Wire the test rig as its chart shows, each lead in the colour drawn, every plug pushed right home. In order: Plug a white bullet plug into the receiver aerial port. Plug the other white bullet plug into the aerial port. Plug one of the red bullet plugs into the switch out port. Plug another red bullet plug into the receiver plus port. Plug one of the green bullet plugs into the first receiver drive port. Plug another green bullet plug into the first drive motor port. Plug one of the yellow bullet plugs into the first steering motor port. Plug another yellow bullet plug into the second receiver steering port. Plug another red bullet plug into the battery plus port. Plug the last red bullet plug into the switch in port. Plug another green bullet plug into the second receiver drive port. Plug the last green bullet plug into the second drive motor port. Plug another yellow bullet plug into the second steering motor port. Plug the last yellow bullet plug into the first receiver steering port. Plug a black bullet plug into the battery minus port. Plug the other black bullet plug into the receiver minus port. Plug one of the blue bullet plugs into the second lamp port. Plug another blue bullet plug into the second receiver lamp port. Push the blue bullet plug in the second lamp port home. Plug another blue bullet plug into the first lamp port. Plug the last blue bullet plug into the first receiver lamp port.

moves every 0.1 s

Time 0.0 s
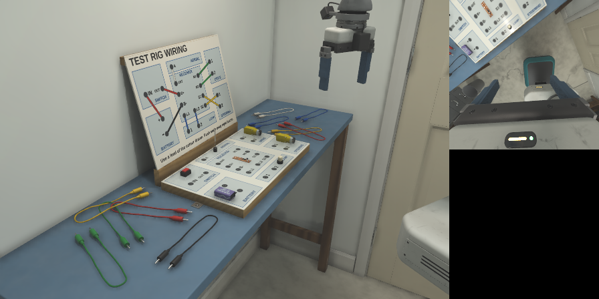C525 R567559465501600500588499548110e645478421

hold
R500498500
R500493500e500494500
R500487500e500486500
R500480500e500479500
R500475500e500477500
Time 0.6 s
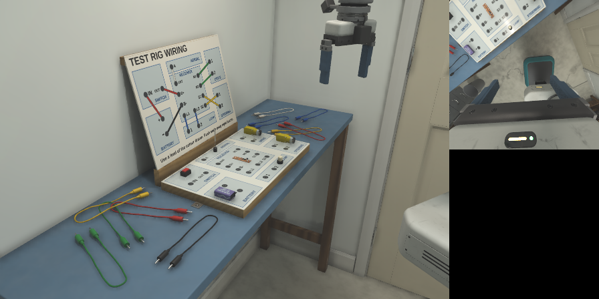C525 R567554465501600500588499548110e645473421

R500471500e501477499
R500474500e501477500
R500475500e500477500
R500477500e500477500
R500477500e500477500
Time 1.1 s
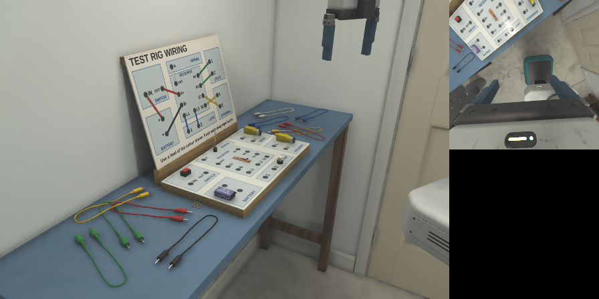C525 R567541465501600500588499548110e645462420

R500478500e500477500
R500477500e500477500
R500478500e500477500
R500478500e500477500
R500477500e500477500
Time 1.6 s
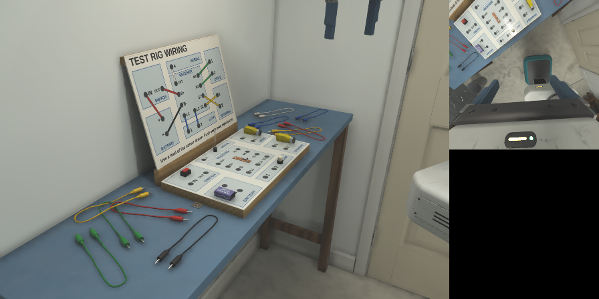C525 R567530465501600500588499548110e645450420

R500477500e500477500
R500478500e500477500
R500481500e499477500
R500486500e499480501
hold
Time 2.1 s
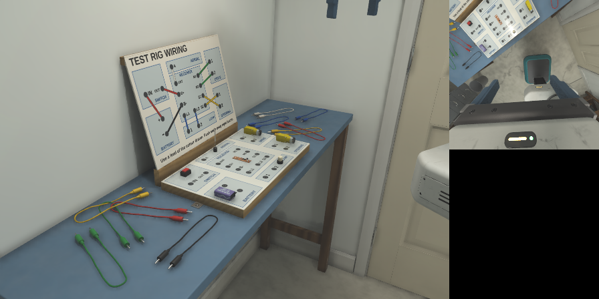C525 R567520465501600500588499548110e645439421

hold
hold
hold
hold
hold
B501500503
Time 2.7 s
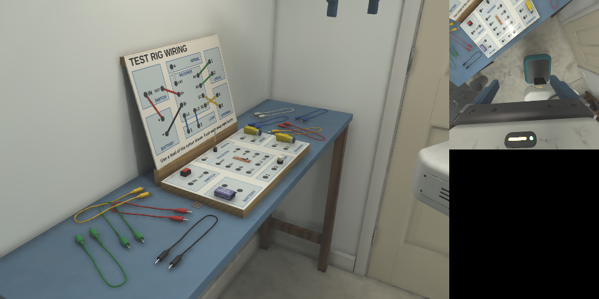C525 R567520465501600500588499548110e645438421

B505500512
B511500528
R499500500 B517501547
B522501566
B527502582
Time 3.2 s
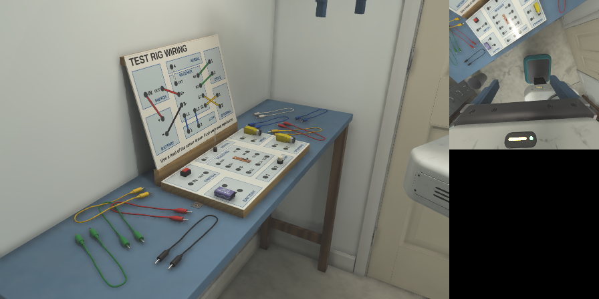C525 R558520463500600500583499556110e641438425

R499500500 B530503594
R498501500 B532503605
R499500499 B532503610
B532506609
R500499499500499500500 B531508601
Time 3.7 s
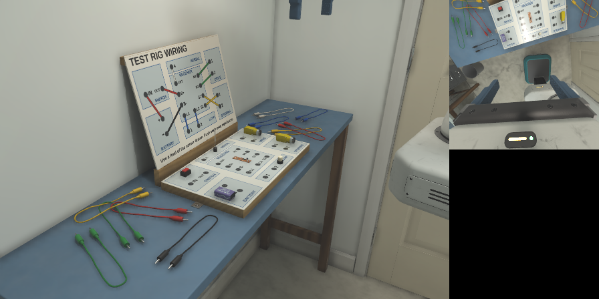C525 R538519448500600500565500576110e628438433

B524504585
R502500501500500500500 B515503568
R507497501 B510507543
R498501500 B504510520
hold
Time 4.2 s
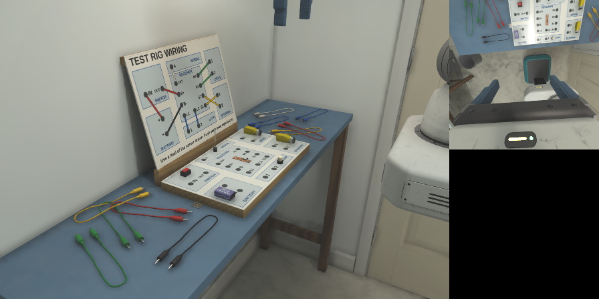C525 R529520437501600501553499585110e620438437

R503498503
hold
hold
R499501500
R501500500
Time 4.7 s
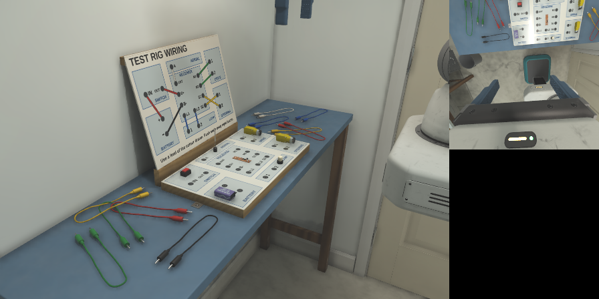C525 R530520438501600501553499585110e620438437

hold
hold
hold
hold
R497502510500500500460 B500500500
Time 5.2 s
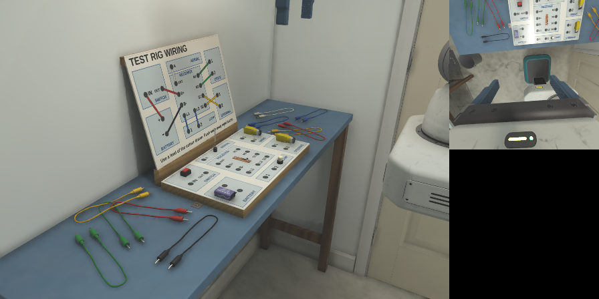C525 R530520438501600501552499585110e620438437

R494504521500500500460
R489507535500500500460
R486509543500500500460
R485511549500500499460
R484511550500500499460
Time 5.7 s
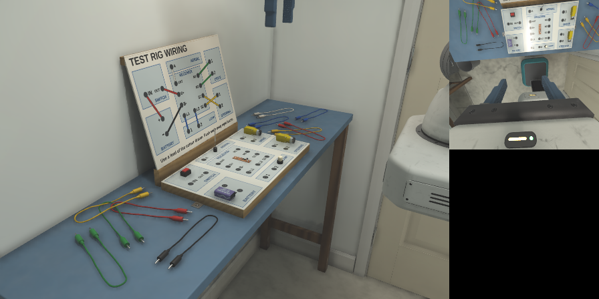C525 R525524457502600500552499585070e613439439

R485510550500501499460
R485510550500501500460
R485510550500500500465
R485510549500500500500
R486509544
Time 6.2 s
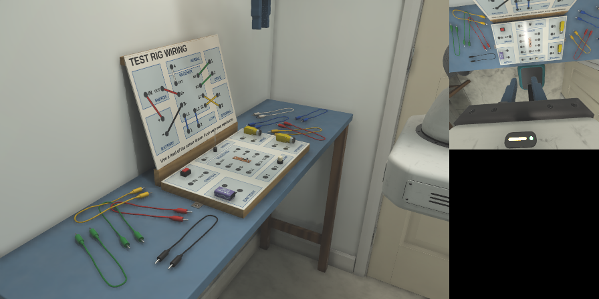C525 R518529481502600498553500585025e599442447

R488508537
R492506528
R495504519
R497502510
hold
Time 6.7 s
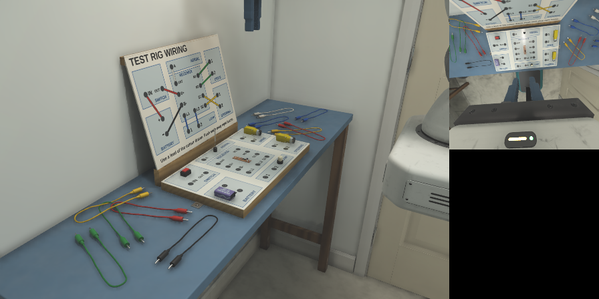C525 R515531492502600499553500585022e592444453

R500499500500500500500
hold
hold
R502506508
R505514519500502499500
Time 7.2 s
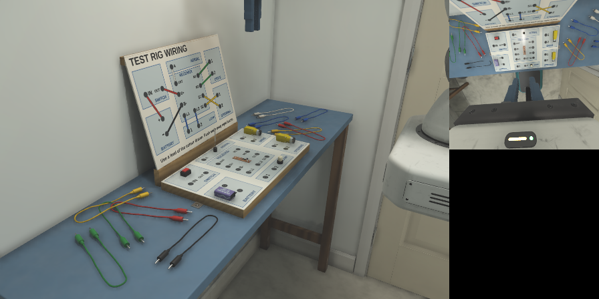C525 R515533494502600499553500585022e592445453

R508524532499506499500
R509529540499511498500
R510529541499515498500
R509526538498517498500
R508522532498518498500
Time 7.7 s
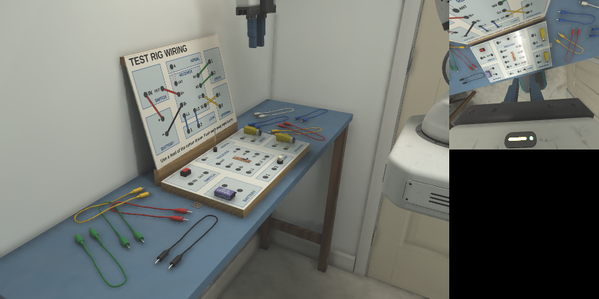C525 R520546512505600495571500571022e586449463

R508521529498519497500
R507519527498519497500
R507519527497519498500
R507519527497519498500
R507519527497519499500
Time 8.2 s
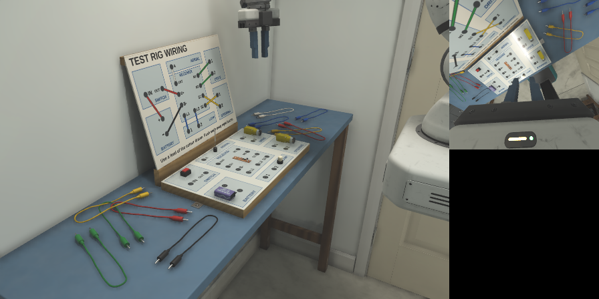C525 R524556526506599488590500544022e581456475

R506519526497519499500
R506519526497519499500
R506519527497519499500
R507519527497519499500
R507519526497518500500
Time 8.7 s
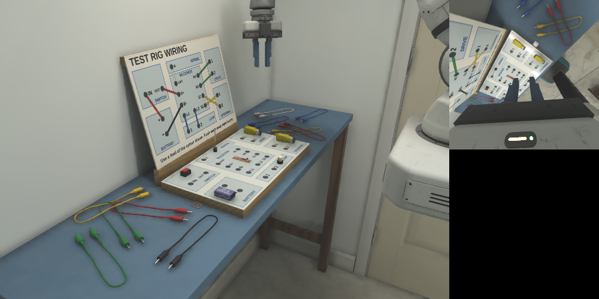C525 R527565539503598481599500512022e579463487

R507519526497518500500
R506519526496519500500
R506519527496519500500
R506519527496519501500
R507518527497519501500
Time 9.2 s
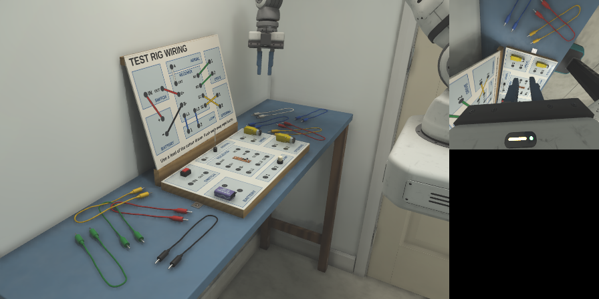C525 R530575552495596474598500480022e579473499

R507518527497519501500
R506519527497519501500
R506520527497519501500
R506519526497518502500
R507518526497518502500
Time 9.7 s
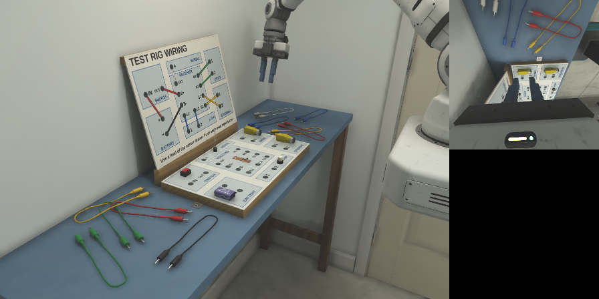C525 R534584566484595472586500449022e582483510

R507518527497519502500
R506519527498519502500
R506519527498519503500
R506519527498519503500
R507519527498519503500
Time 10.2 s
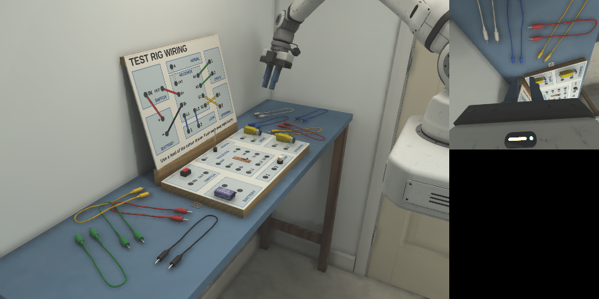C525 R537594579472593475565500424022e586493518

R507520528498519503500
R507521530498519503500
R508525536498518503500
R509528540499516503500
R510528538500512502500
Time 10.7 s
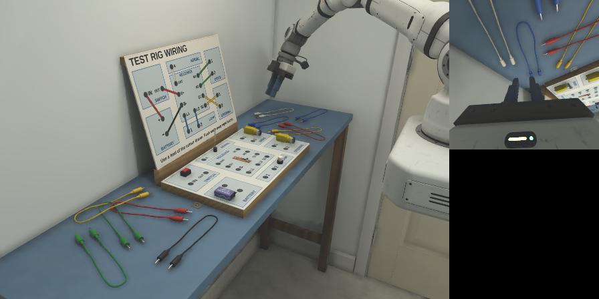C525 R541606596461590483539499408022e591509527

R508523532500508502500
R506516523
R503510515
R501504507
hold
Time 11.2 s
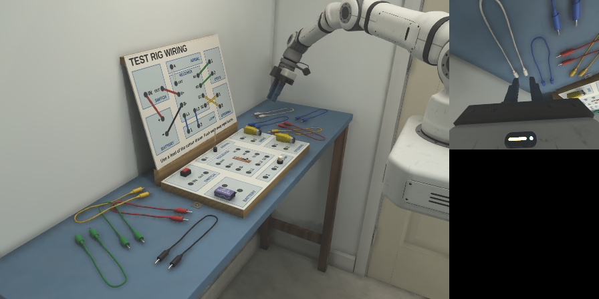C525 R543612605459590484535500406022e593524532

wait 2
R500500500
R498502499500501501500
R495504498499501503500
R492507496497501508500
R491508496495501513500
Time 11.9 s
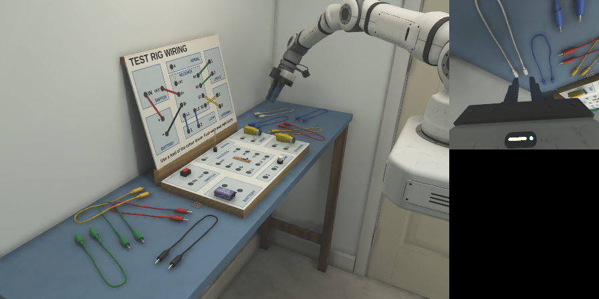C525 R541614604454588484534500406022e593526532

R491509496494501516500
R491509496494501517500
R490510496494501517500
R491510496494501517500
R491512496495501515500
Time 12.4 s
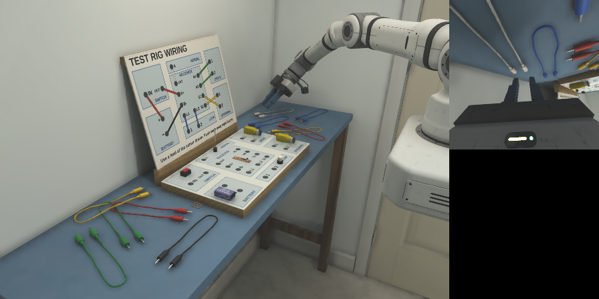C525 R537619602432569477532500405022e598539534

R491516495497501510500
R492518495498500505500
R495515497499500502500
R498512498
R499509499
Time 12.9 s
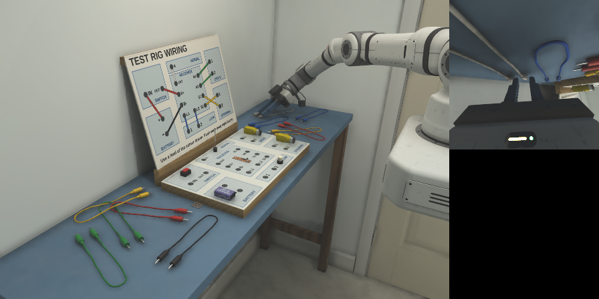C525 R534626601425562475532500405022e598550534

R499507499
hold
hold
R500501500500500500478
hold
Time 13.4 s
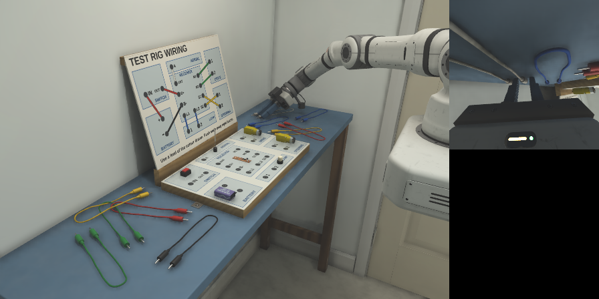C525 R533628600425562475532500405022e598552533

hold
hold
hold
hold
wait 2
R500500500
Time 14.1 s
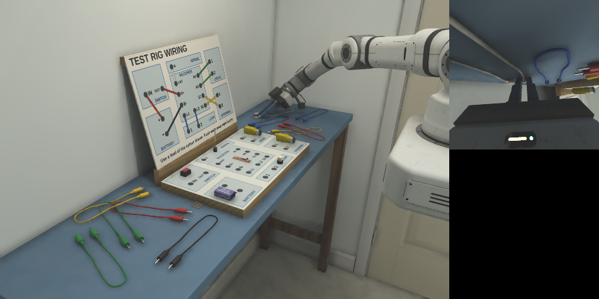C525 R533628600425561475532500405010e598553533

R500497500
R500492500
R500483501
R500475500
R500472500
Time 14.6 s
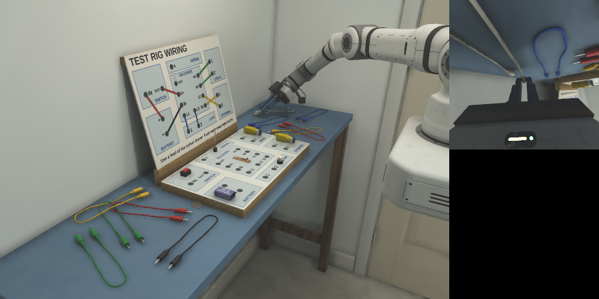C525 R533621600425562475532500405010e598545534

R500473500
R500483500
hold
hold
hold
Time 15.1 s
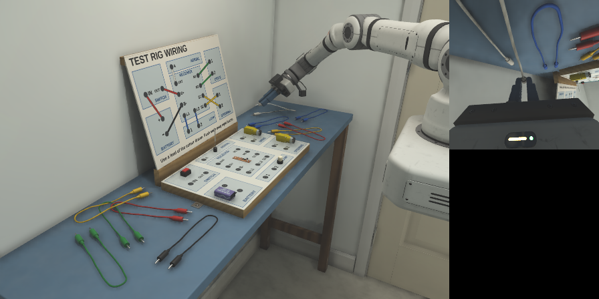C525 R533615601425562475532500405010e598538534

hold
R503489497
R505477494
R507460490501499499500
R509451487501497497500
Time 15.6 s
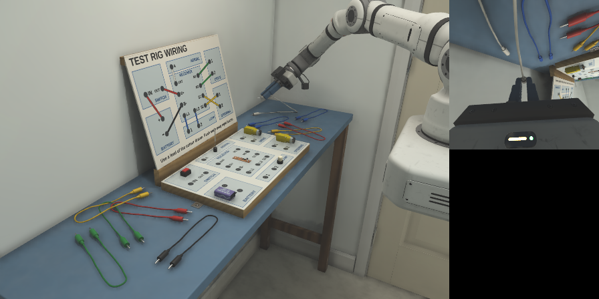C525 R535605598426562475532500405010e598527534

R509445485502495495500
R509445483502493494500
R507446481502492493500
R506447480503490492500
R505448479504488491500
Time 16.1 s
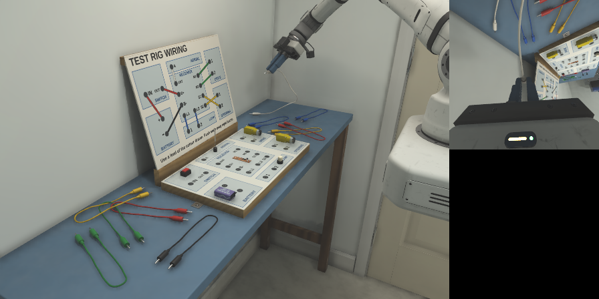C525 R539578589437571469544500410010e599500526

R504448478505487490500
R503449475506487490500
R502450473507486489500
R501451471508485489500
R500453469508485490500
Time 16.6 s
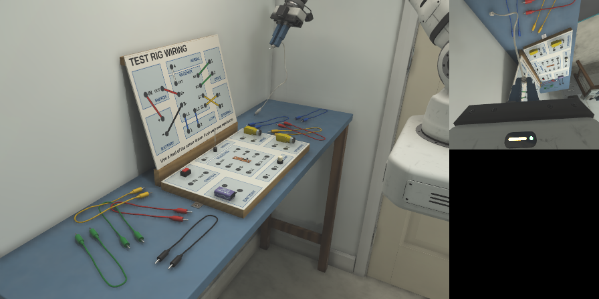C525 R540553576459585466564501423010e595480513

R498455467508486490500
R498457464509486491500
R497460461509486491500
R497464458509486492500
R498469454510486492500
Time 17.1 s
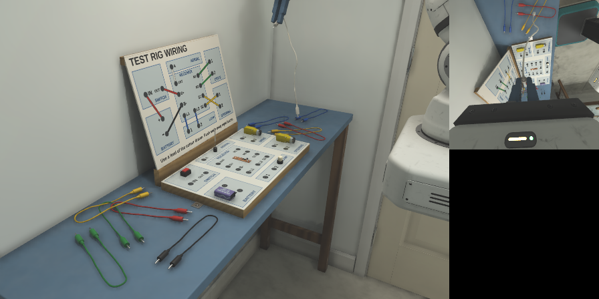C525 R538533557479594473580500441010e593462494

R501476451511486492500
R508486449511486493500
R516496450511486494500
R524509454511486494500
R529520459512486495500
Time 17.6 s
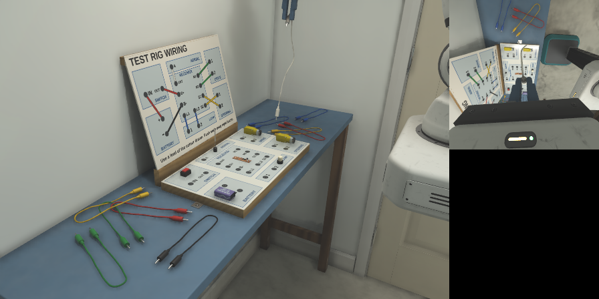C525 R545531533496599489592500462010e599447470

R529530464512486495500
R523535467512486496500
R504534468512486496500
R483529468512486497500
R464520471512486498500
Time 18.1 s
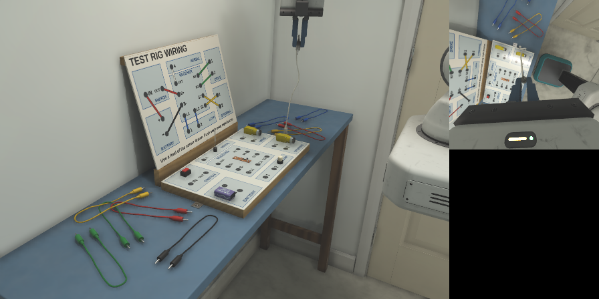C525 R547547516502599511599499486010e605442455

R453512476513486499500
R448506479513486500500
R446505481513486501500
R446507483512486502500
R447510484512485502500
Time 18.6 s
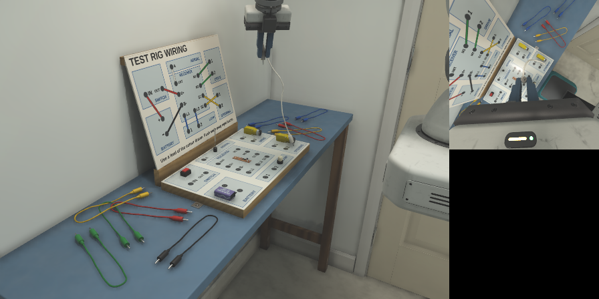C525 R521551507497595532599499510010e594444453

R448514485513485502500
R449518485513486503500
R452525487512486504500
R457532488511487504500
R464538490510488504500
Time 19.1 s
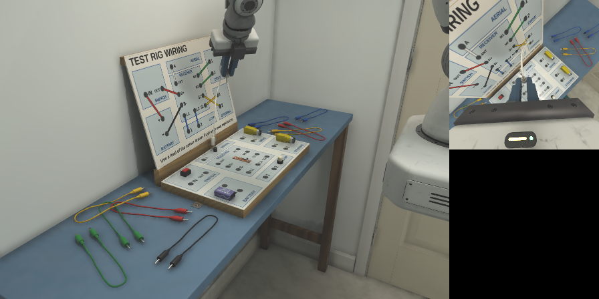C525 R497563500483585549594499533010e576451451

R470541492509490504500
R477543494507492504500
R482545495506493503500
R485548496505494503500
R487552497504495502500
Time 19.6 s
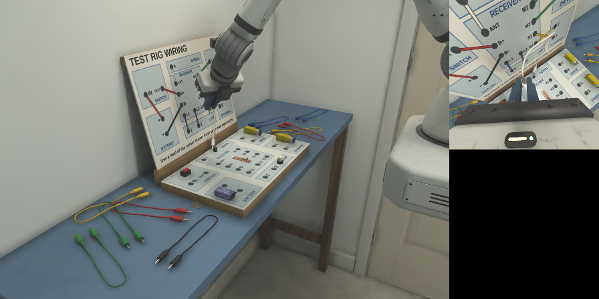C525 R486585497472578555589499546010e559463452

R490554497503497502500
R492555497
R495550498
R497542499500499500500
R499531500
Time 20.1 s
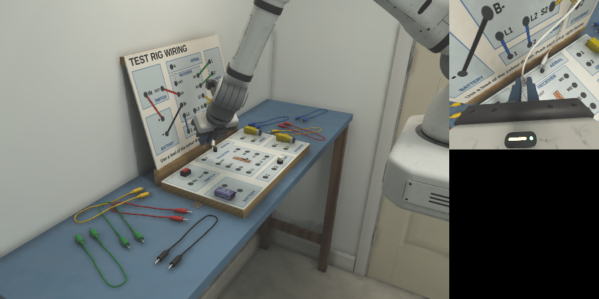C525 R483610496470577556588499548010e543481454

R499521500
R500510500
hold
hold
hold
R500500500
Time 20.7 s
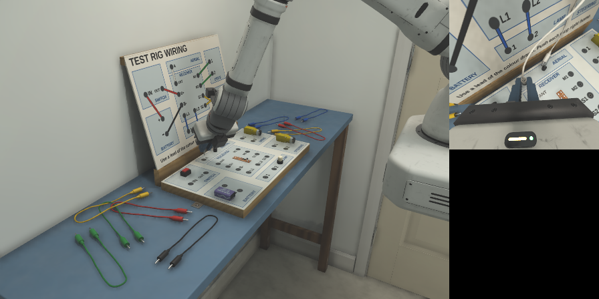C525 R483614496470577556588499548010e540485454

R500501500
R500503500
R499504500
R500506500
R500506500
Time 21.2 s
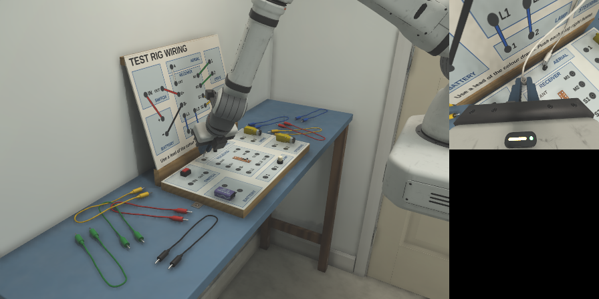C525 R482615496470577556588499548010e539486454

R500505500
R500504500
R500504500
R501503500
R500502500
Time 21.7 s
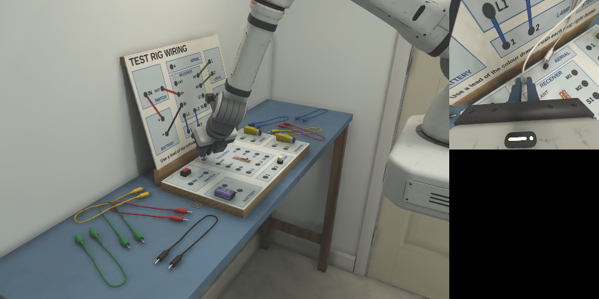C525 R482617496470577556588499548010e538488455

hold
hold
R501505500
R501508499
R501512499
